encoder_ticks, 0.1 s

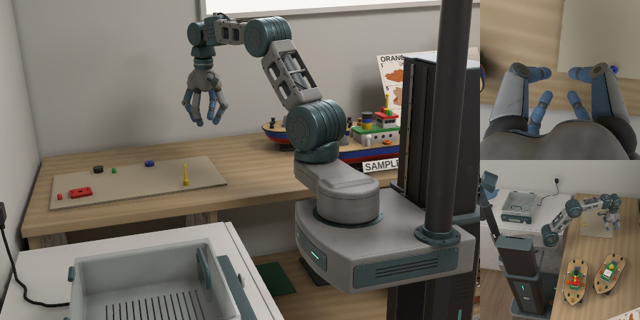R joints 87 -20 33 66 -2 79 -27, 267 -596 143, 3 -4 -100, 80 -60 5, 51, tips 0 -35 158, 34 0 158, 0 35 157, -35 0 158. Torso joints 576. Base. Camera 548 1013 557, -22 -92 -32, -97 25 -4
3033,1815,2418,2795,2020,2945,1743,51,0,-35,158,34,0,158,0,35,157,-35,0,158,576,0,0,2048

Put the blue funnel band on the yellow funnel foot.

2999,1782,2498,2701,2039,2952,1702,50,0,-35,158,34,0,157,0,34,157,-34,0,157,576,0,0,2048
